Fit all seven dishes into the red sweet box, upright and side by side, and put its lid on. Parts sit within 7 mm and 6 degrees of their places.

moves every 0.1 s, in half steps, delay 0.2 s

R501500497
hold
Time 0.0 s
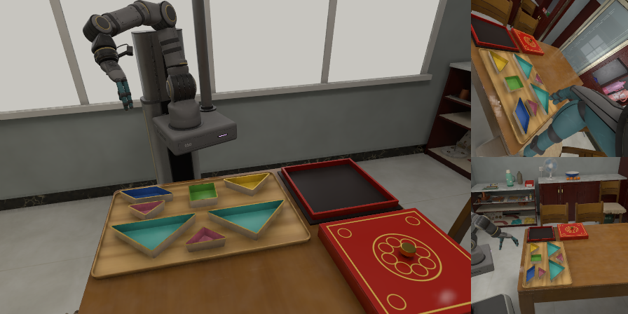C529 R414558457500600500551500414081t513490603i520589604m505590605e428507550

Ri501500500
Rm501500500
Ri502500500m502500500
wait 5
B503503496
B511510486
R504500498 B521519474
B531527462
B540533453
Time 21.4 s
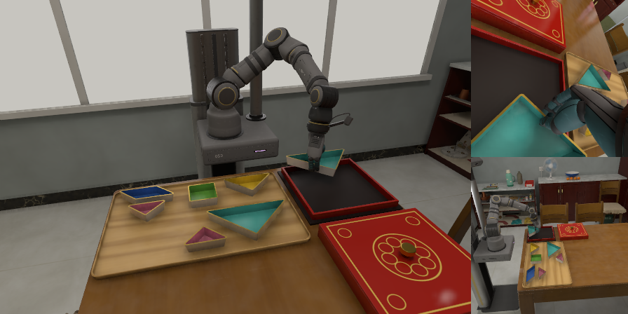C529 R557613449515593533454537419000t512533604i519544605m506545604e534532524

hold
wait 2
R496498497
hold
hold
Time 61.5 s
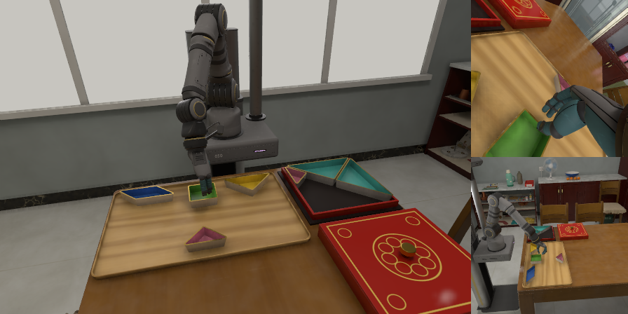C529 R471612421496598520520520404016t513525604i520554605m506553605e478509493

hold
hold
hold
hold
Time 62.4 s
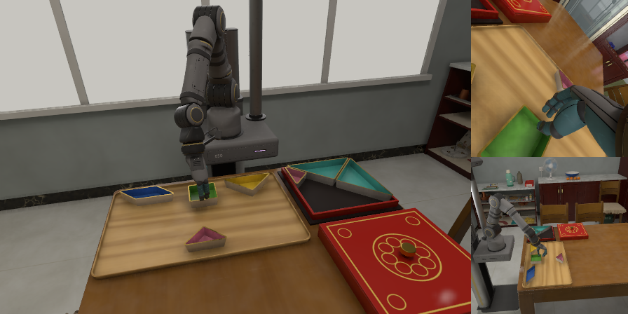C529 R470616421496598520520520404016t513525604i520554605m506553605e477510490

R500526500i500496500m500495500
R500516500t500504500i500496500m500494500
R500508500t500504500i500496500m500494500
Rt500504500i500495500m500494500
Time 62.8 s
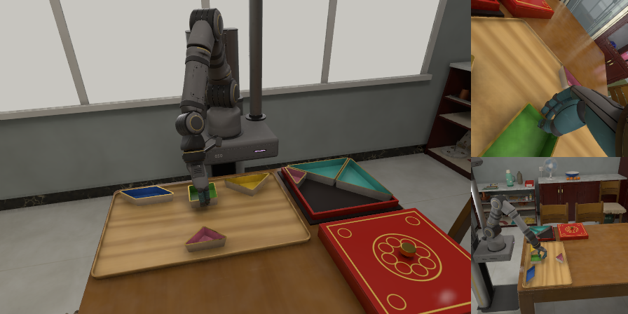C529 R470621421496598520519520404006t513530604i520550605m506548606e475512487

Ri500495500m500499499
Rt500499500i500495500
Rt501507498i500498499m499495498
Rt502518493i498494497m499490496
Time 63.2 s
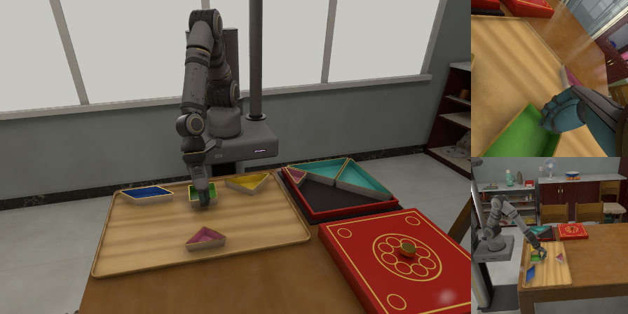C529 R470622421496598519520520404002t513531605i520545606m506545605e475512487

Rt503528486i497490494m498486493
Rt504529485i497488494m498486492
Rm497485491
hold
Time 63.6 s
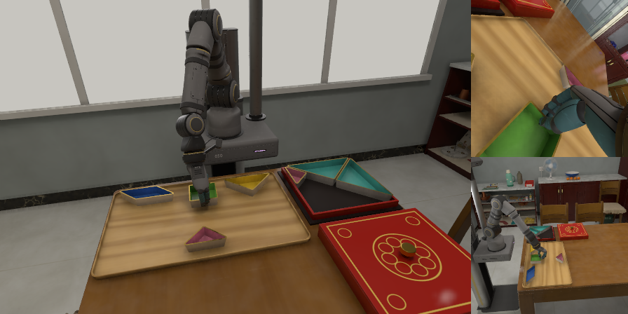C529 R470622421496598519520520404000t513533604i519544605m506543605e475512487

hold
R500478500
R502456499
R516430501500506500500
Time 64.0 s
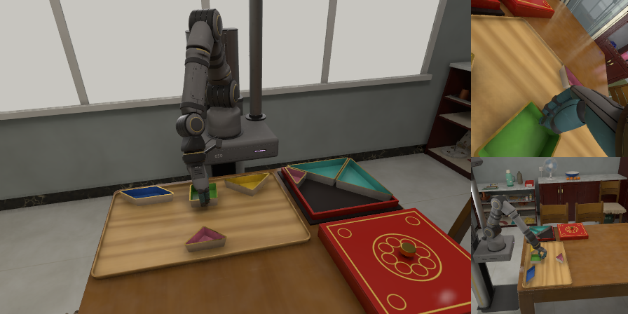C529 R470622421496598519520520404000t513533604i519544605m506543605e475512487

R535418502500516500500
R570428504502524499500
R600448506502532499500
R621470507502536499500
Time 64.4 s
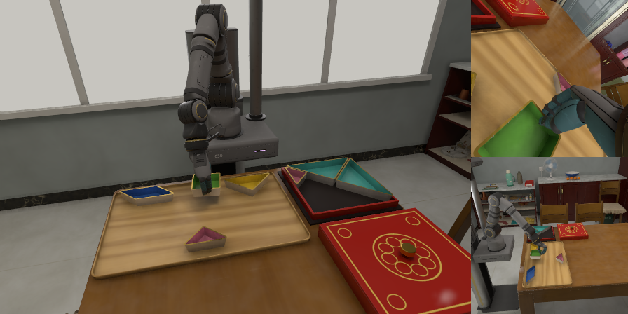C529 R476609421497598520513520403000t513533604i519544605m506543605e480508496

R630484506500540500500t502528485
R632492506500542500500
R634496506500542500500
R634498506500542500500
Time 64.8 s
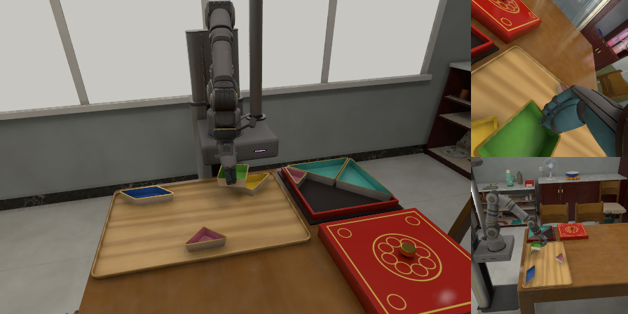C529 R494606422501598521495521402000t513533604i519544605m506543605e485507500

R634498506500544500500
R634500506499544498500
R634500506499542498500
R631502508499538498500
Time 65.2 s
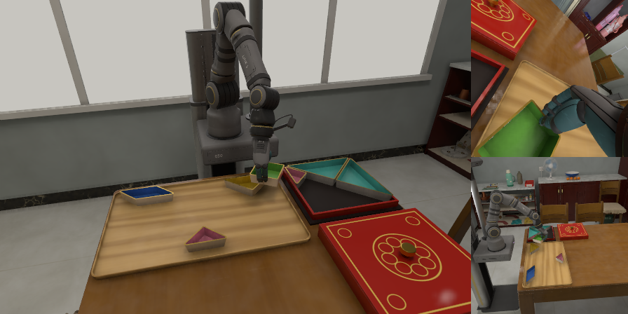C529 R516605423505598520472521406000t513533604i519544605m506543605e492508498

R624506507500534500500
R608512509500528500500
R591518506500522500500
R568522505
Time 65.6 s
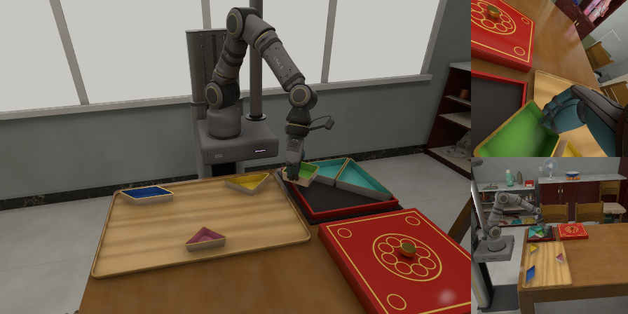C529 R540606425510598518451520415000t513533604i519544605m506543605e505513493

R547524503499506498500
R525518500t501527486i498489495
R510510502
hold
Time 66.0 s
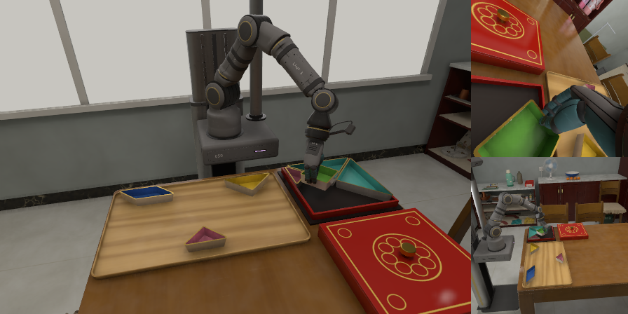C529 R549610426511598517446520418000t513533604i519544605m506543605e511517491

hold
hold
hold
R498500496502494499500
R498502496502490499500
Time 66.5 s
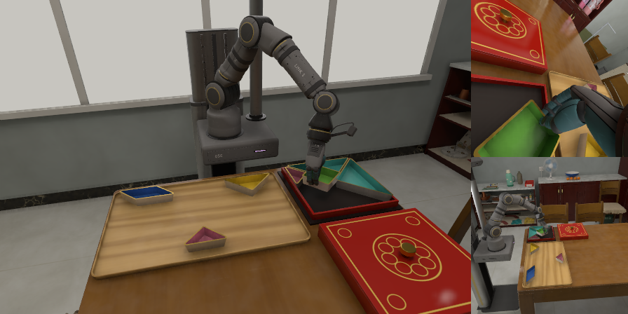C529 R550611426511598517446520418000t513533604i519544605m506543605e512518490

R498504496502486499500
R498504496501486497500
R499506498499488498500m498484490
R499508498
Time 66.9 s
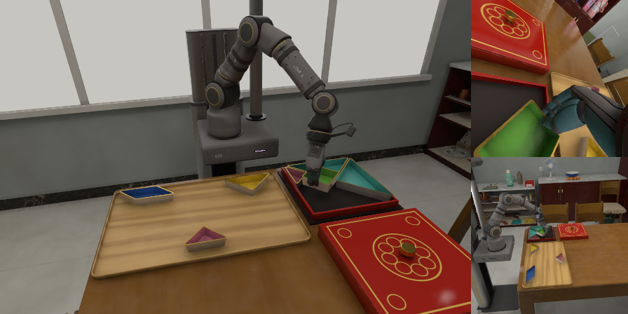C529 R550612425511598518452521415000t513533604i519544605m506543605e512518490

R497512499
R497512499
R498514501
R498512501
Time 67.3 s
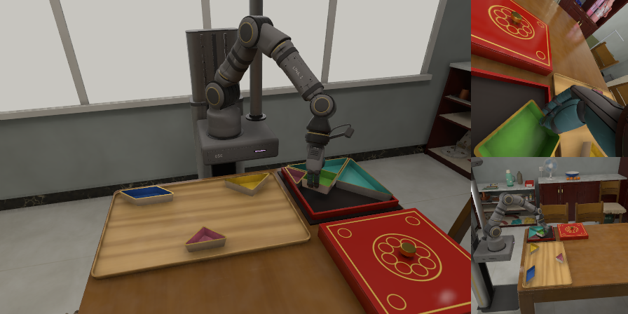C529 R550613425510598518455521413000t513533604i519544605m505542605e512518490

R497512504
R496512505
R497512506
R495512507
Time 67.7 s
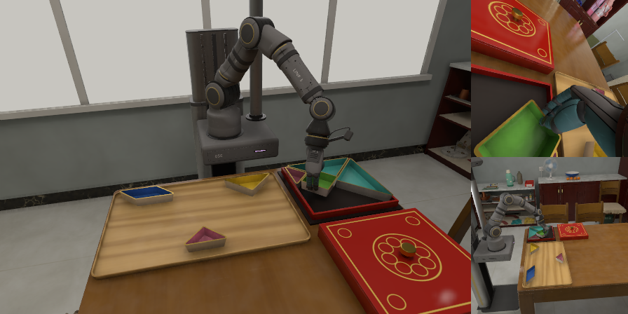C529 R550616426510598518455521413000t513533604i519544605m505542605e513518489

R495512507
R495510507
R497510506
R497510506
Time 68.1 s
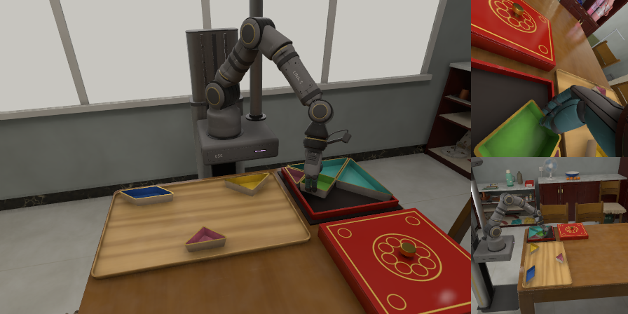C529 R550618427510598518455521413000t513533604i519544605m505542605e513519489

R497512506
R497512506
R497508506
R497504504t500527486m499485490
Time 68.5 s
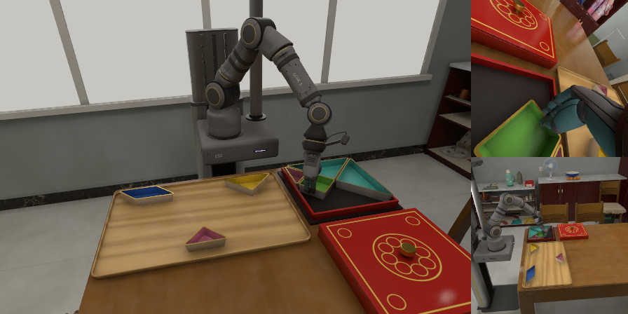C529 R549620428510598518454521413000t513533604i519544605m505542605e514519489

hold
hold
Rt500521491i499492497m499488493
Rt500507498i500497499m500496498
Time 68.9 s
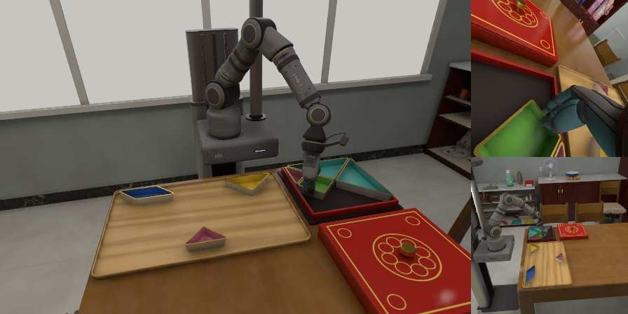C529 R549621429510598518455521413000t512533604i519544605m505542605e514519490

R499500498t500499500i500501500m500501500
hold
Rt500499500i500502500m500502500
Rt500499499i500503500m500502500
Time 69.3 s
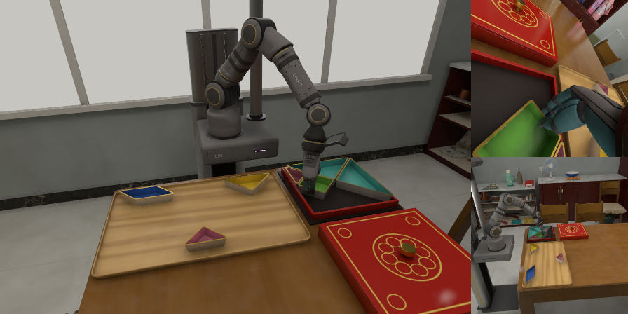C529 R549621429510598518455521413001t513530605i520545605m505544605e514519490

Rt500495499i500506500m500508500
Rt500494499i500506500m500509500
Rt500496500i500505500
Rm500503500
hold
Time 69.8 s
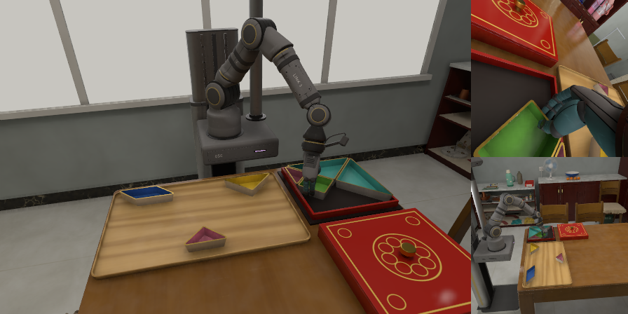C529 R549621429510598518455521413012t513526604i520551605m505551605e514519489

hold
R497478499
R493454495500496500500
R472436481498490501500
R445432463496482502500
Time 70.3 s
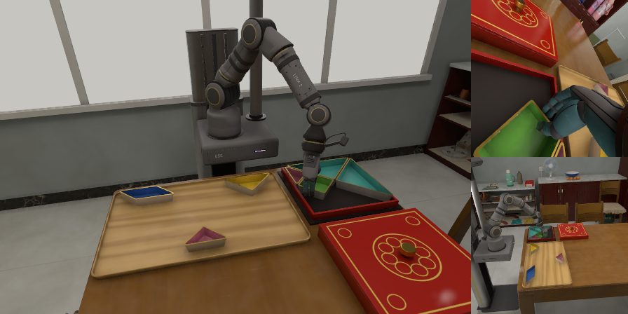C529 R549619429510598518455521413016t513525604i520553605m505553605e513518490

R417446444495476503500
R397462432495472503500
R387480426495470503500
R382492422493468504500
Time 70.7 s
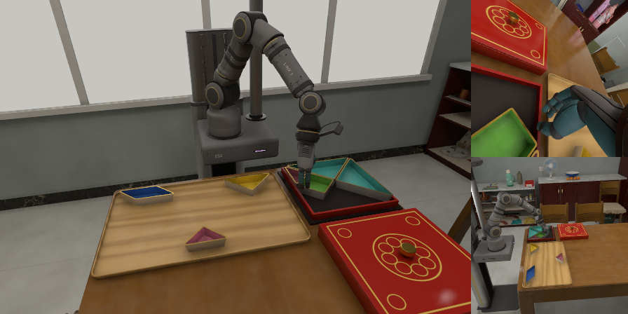C529 R542610424508598517462519409016t513525604i520553605m505553605e506514492

R380498423493466504500
R379498421492466502500
R379498421492466502500
R379498421491466500500
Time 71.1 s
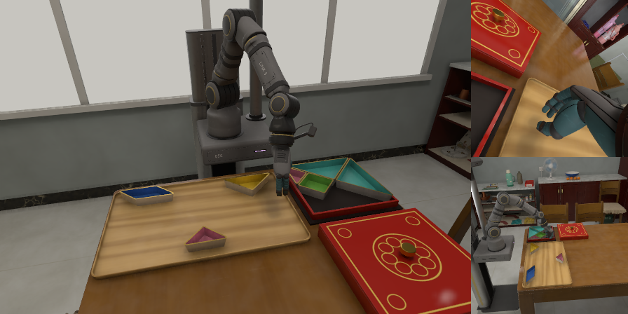C529 R521608409503599514481515403016t513525604i520553605m505553605e496513488

R380500423491466500500
R379500421491466500500
R380502423491468500500
R384506425491472500500
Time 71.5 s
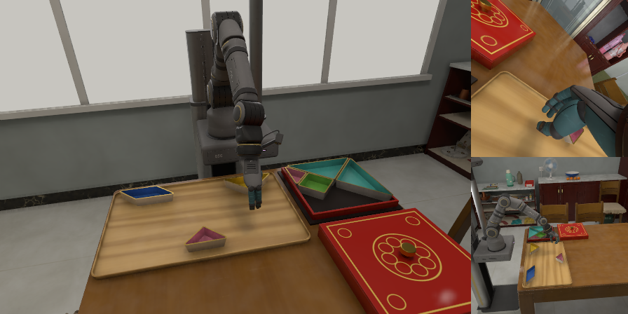C529 R501608396500599511500511401016t513525604i520553605m505553605e485515480

R396510435493476499500
R410516445496482500500
R433524458497488499500
R456528471
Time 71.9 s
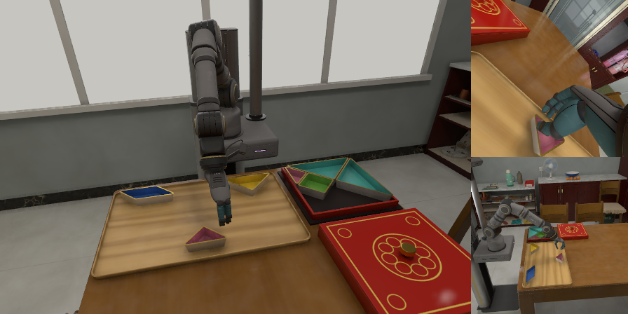C529 R483609384499600507516507402016t513525604i520553605m505553605e470522473

R476522485
hold
hold
hold
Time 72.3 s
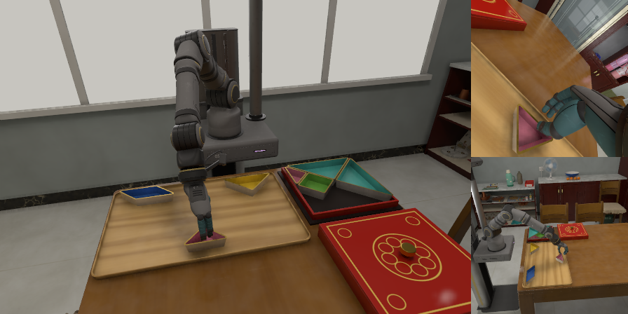C529 R476613380499600506520506402016t513525604i520553605m505553605e465526470

R500500500
hold
R500506500
R502518499498500501500
R502530499
R501538497
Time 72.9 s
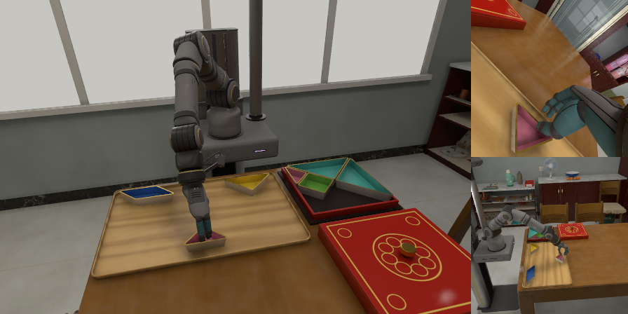C529 R475613379499600506520506402016t513525604i520553605m505553605e465526470

R499538498t500504500i500497500m500495500
R499532498
R500522500t500504500i500496500m500495500
R500512500t500503500i500496500m500495500
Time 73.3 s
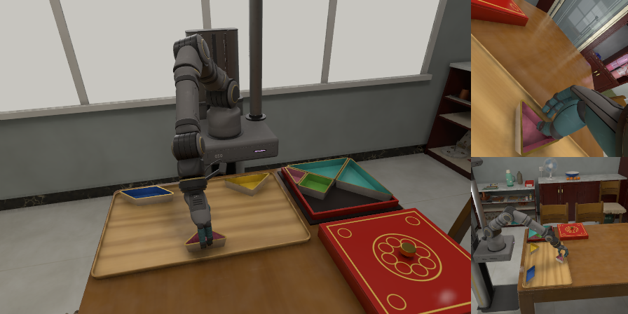C529 R476619379499600505520505402015t513525604i520553605m505552605e465529468

Rt500503500i500496500m500495500
Rt500503500i500496500m500495500
Rt500504500i500496500m500496500
R500500500t500499500i500496500m500500499
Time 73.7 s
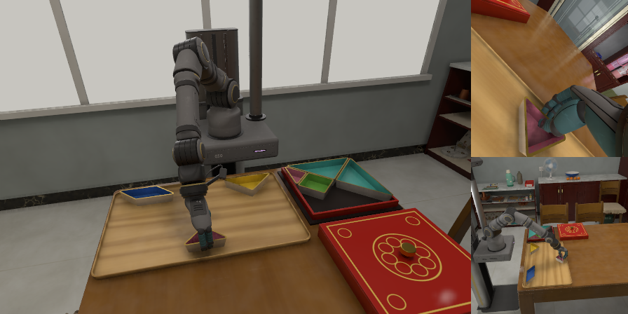C529 R476622379499600505520505402004t513530604i520548605m505546605e465530467

Rt500504498i500498499m500497498
Rt501516494i499494497m499492496
Rt503526488i497490495m499487493
Rt504528486i497488494m498486492
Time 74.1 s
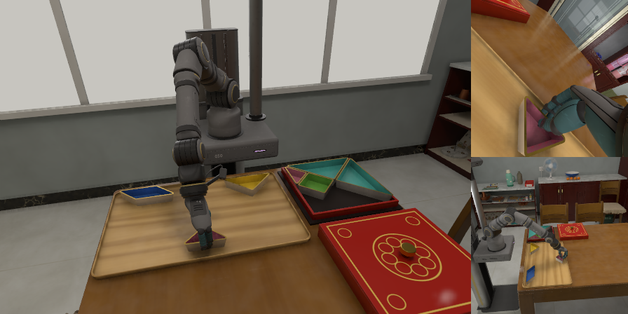C529 R476622379499600505520505402002t513530604i520544605m506544605e465530467

hold
Rt503526487
R500496500
R500478500
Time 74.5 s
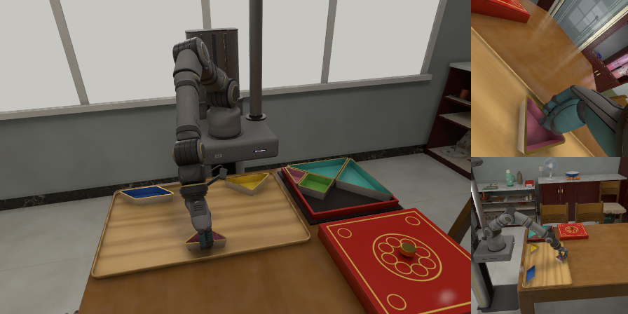C529 R476622379499600505520505402000t514532604i521544605m506543605e465530467

R503454501
R517430507
R538418516
R570428531
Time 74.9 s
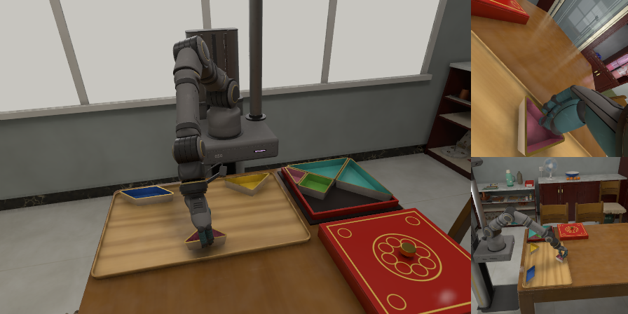C529 R476619379499600505520505402000t514532604i521543604m506543605e465529468

R598448546
R616470554
R623486558
R625494558
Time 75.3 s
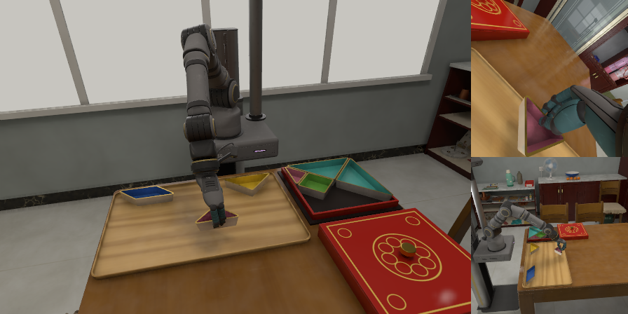C529 R488607384499600505520505402000t514532604i521543604m506543605e474519476

R625498557
R627498557
R627498557
R627498557
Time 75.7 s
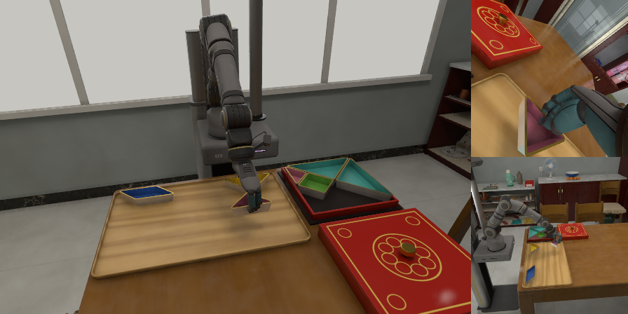C529 R506606393499600505520505402000t514532604i521543604m506543605e484515480

R627498557e557496527
R627500557e554500526
R625500558
R625500558502500499500
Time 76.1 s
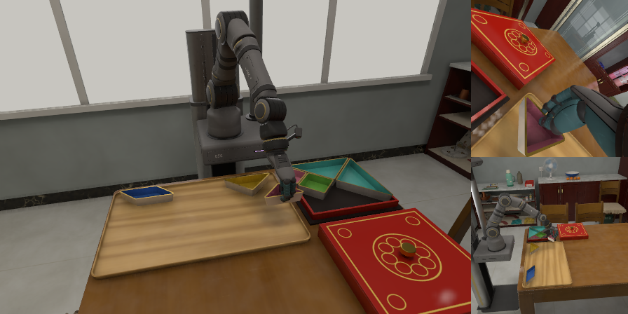C529 R528606403499600505520505402000t514532604i521543604m506543605e495514485

R625500558t503527486
R624502555
R618506553
R605512549
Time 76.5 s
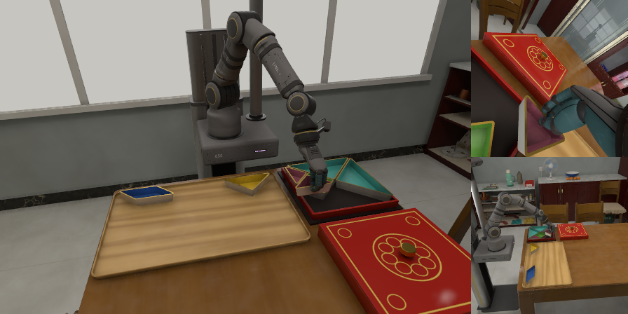C529 R549606412499600505520505402000t514532604i521543604m506543605e504515489

R588516542
R563522530
R544524520
R523520510
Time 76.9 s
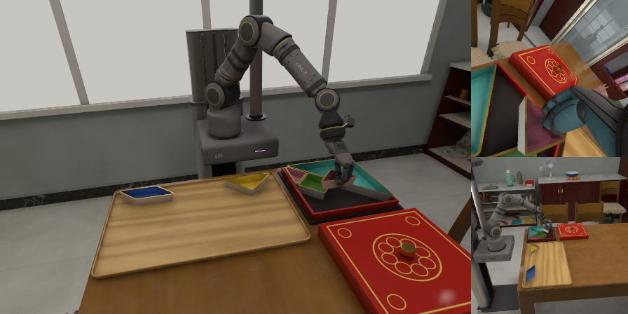C529 R567608421499600505520506402000t514532604i521543604m506543605e513518491

hold
hold
hold
hold
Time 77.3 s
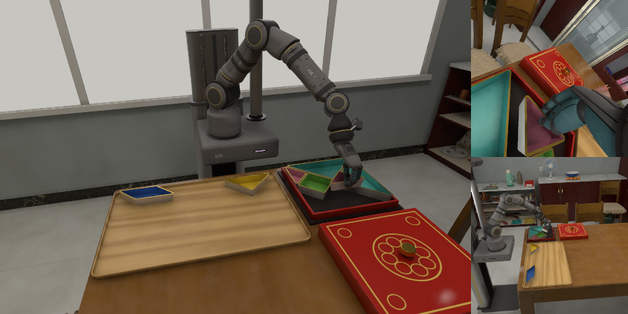C529 R573611423499600505520506402000t514532604i521543604m506543605e517520491

R499500498499496503500
R498502496499492507500
R498506496499492507500
R498510496
R499512498499496503500
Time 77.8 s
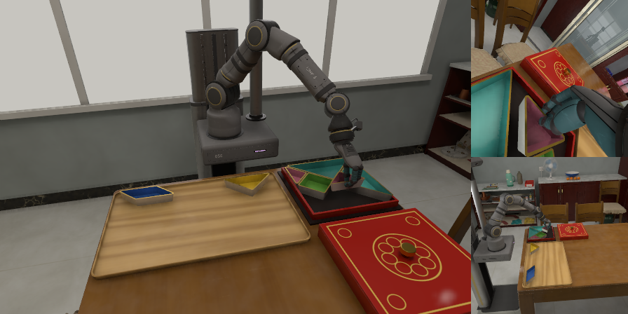C529 R573611423497600505522505402000t514532604i521543604m506543605e517521491

R497512499
R497512499
R497512499
R498512501
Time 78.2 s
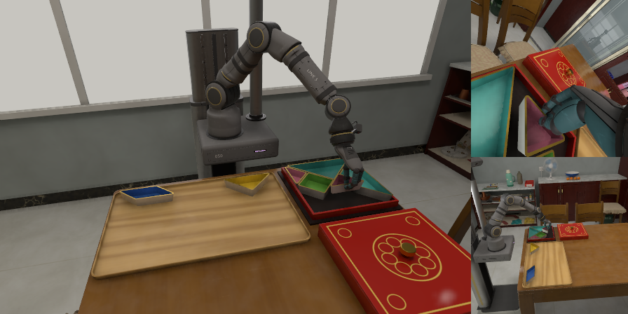C529 R573613423495600504524506403000t514532604i521543604m506543605e518522490

R497512504
R497512506
R497512506
R498512505t504527486i495488494m498487493
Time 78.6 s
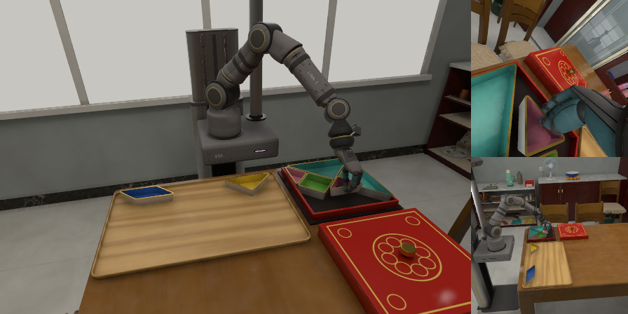C529 R573616423495600504524506403000t514532604i521543604m506543605e519523490

R498512505
R499512507
R497512508
R497512508
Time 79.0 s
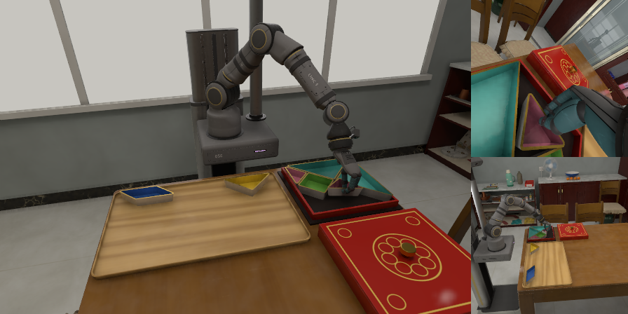C529 R573618424495600504524506403000t514533604i515545605m504541605e520523491

R497512508
R498510505t502525487
hold
Rt501524488i502485493m500488492
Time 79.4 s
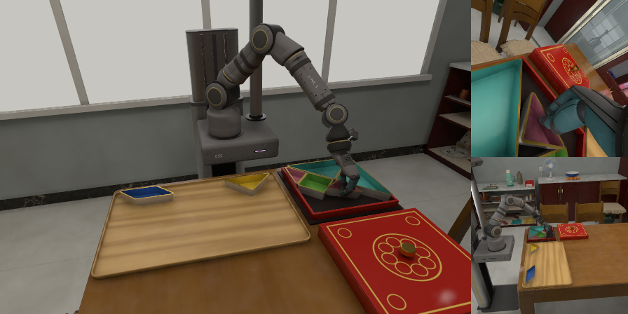C529 R572620425495600504524505403000t514534603i514546605m504542605e521524491

hold
hold
Rt500525487i495487494
hold
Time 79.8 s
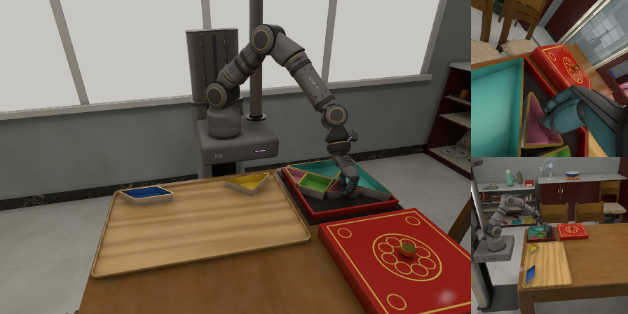C529 R573621426495600504525506403000t515533604i522545605m505543605e521524491

Rt500527486i494490495
hold
R496500497
hold
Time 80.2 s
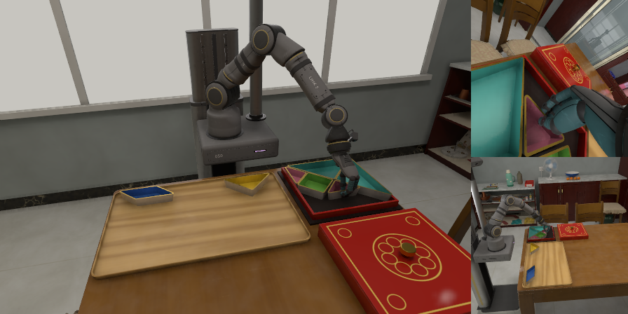C529 R573621426494600504524506403000t514532604i522543604m505543605e522524491

hold
Rt500515494i499493497m499493496
Rt500501500i500499500m500499500
Rt500499500i500501500m500501500
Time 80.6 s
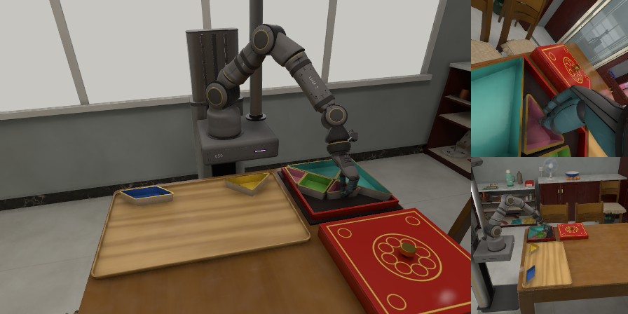C529 R572621426495600504524506403000t514533604i519544605m505543605e521524491

Rt500499500i500501500m501502500
Rt500499499i500502499
Rt500498500i500503500m500503500
Rt499494500i500507500m500508500
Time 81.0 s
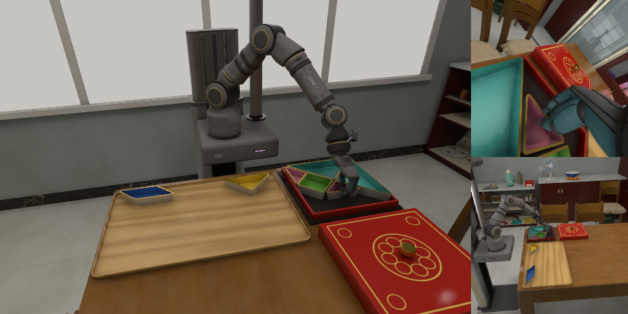C529 R572621426495600504524506403003t514530604i519546605m505545606e521524491

hold
Rt499497500
hold
hold
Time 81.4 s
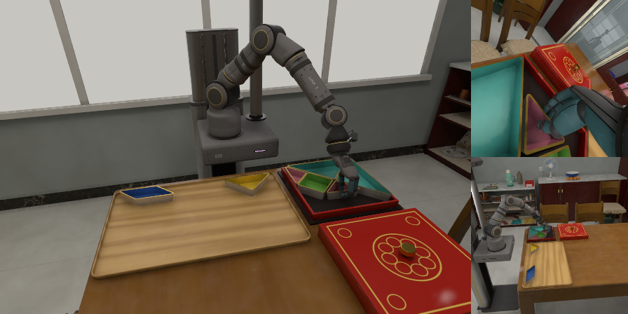C529 R572621426494600504524506403015t513525604i519552605m505552606e521524491

hold
R497478499500502500500
R493456499i501500501
R471436497502506499500
R443432494502510499500
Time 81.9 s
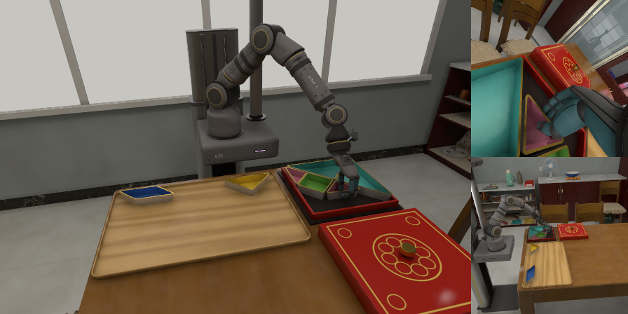C529 R572618426495600504524505403016t513525604i520553605m505553606e520523492

R409444489503514501500
R385460488503516501500
R371478486504518500500
R366490485504520500500
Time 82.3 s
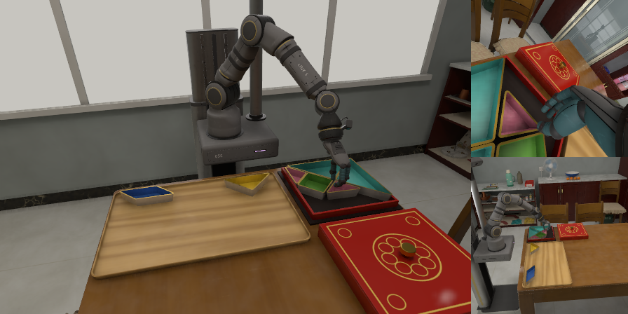C529 R560609424495600506517506402016t513525604i520553606m505553606e511515494

R364496486504520500500
R364498486503520501500
R365498487502520499500
R363500488502522499500
